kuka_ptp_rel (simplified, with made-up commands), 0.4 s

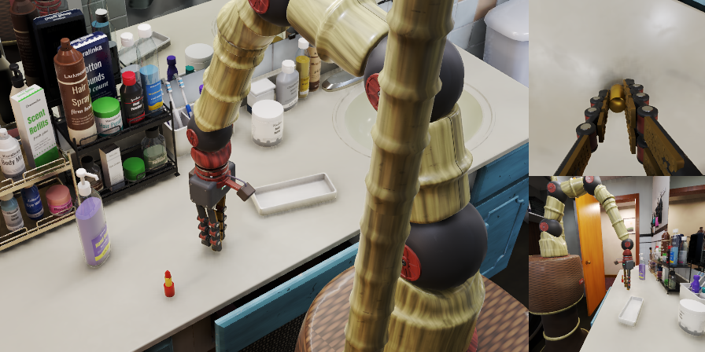R joints 0 21 52 84 0 23 -19, 538 2 36, -1 0 -100, -33 94 0, 18. Torso joints 267. Camera -318 584 1121, 57 -48 -67, -63 -78 1

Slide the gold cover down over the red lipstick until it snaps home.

PTP_REL {A1 -0.19, A2 -4.27, A3 -1.46, A4 2.64, A5 0.02, A6 3.05, A7 0.16}
GRIP(0.2)
